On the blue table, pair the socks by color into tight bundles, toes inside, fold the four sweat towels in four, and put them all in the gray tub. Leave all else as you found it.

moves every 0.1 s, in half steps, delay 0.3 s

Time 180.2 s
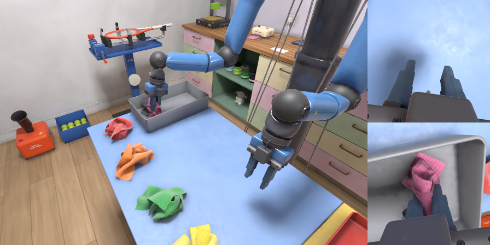C538 R466638449485598489419481445014e551586478 L549623336480597483437500578040e625588388

R522518515511500483500
R519514512511500486500
R517512511510500487500
R510506507
hold
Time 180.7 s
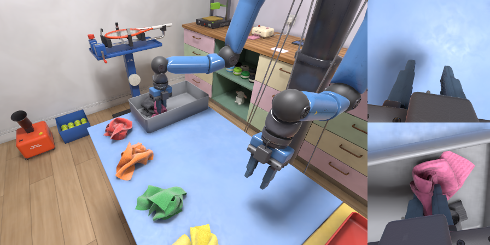C538 R471644453496600497417495444014e550585478 L549623336480597483437501578040e625588388

hold
hold
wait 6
R499498499504500493500
R497494497508498486500
R496492493512496481500
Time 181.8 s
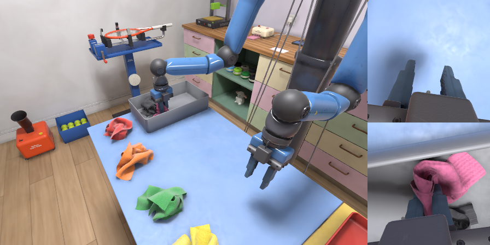C538 R473645454500600500417500444013e549585477 L549623336480597483437501578040e625588388

R491492492514496480500
R487496488515492478500
R484502485517490480500
R481506485511492486500
R481508488504494496510
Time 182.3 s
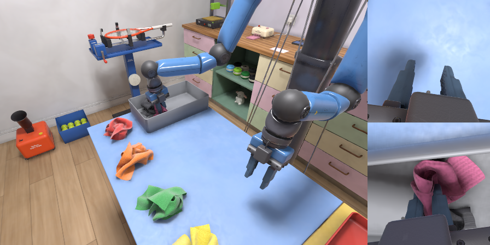C538 R471644452517598512421520442013e536579472 L549623336480597483437501578040e625588389

R487506490500496500503
R494502494499498501519
hold
R499498499499500501529
R499496499497500503500
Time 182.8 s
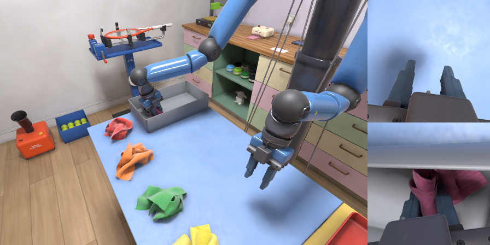C538 R467645449521596517426527439017e527573467 L549623336480597483437501578040e625588388

R499496499497500503523
R496496499497500503500
R494496497496502504508
R493494496496504507500
R491492495495504509503
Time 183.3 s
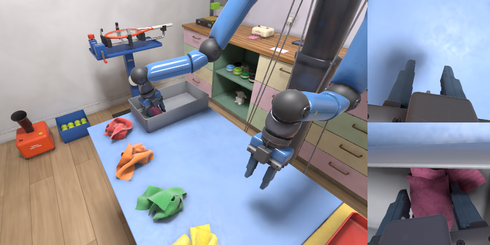C538 R466644448519597515425524438059e529574467 L549623336480597483437501578040e625588388

R487490490493502507500
R483486489493502507500
R483482489495504509500
R487480493495504509500
R491476495494504506500
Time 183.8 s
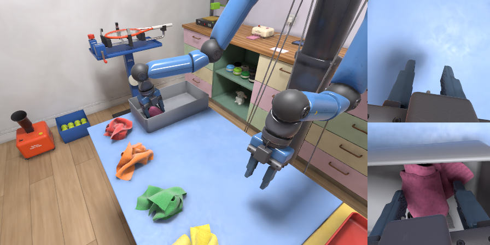C538 R463642446513599509422516439070e530575468 L549623336480597483437501578040e625588388

R491474495496504504503
R493478496497502506500
R494482497
R497490500499502501500
R497496500499502501503
